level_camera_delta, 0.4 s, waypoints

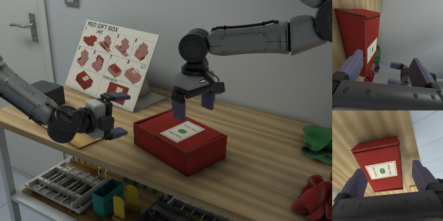R 72 435 958, 0 100 0, -76 0 -65, 94. L -124 468 999, 75 14 65, 11 -99 9, 94. Base. Camera 1472, 0 42 91, 100 0 0

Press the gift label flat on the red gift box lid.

done
